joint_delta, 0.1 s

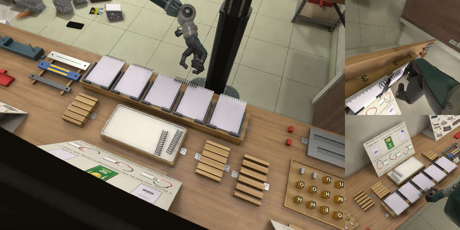R joints 36 63 -103 136 -37 -47 -18, 347 -81 104, 95 0 -31, -15 87 -47, 13, tips 17 27 106, 17 67 107, 6 43 74, -10 40 67, -21 39 60. Torso joints 786. Base. Camera 935 83 817, -46 -18 -87, -38 93 1

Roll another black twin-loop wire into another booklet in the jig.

R488444465484472372325501t500500500i500500500m500500499r500500500l500500500 B500500500
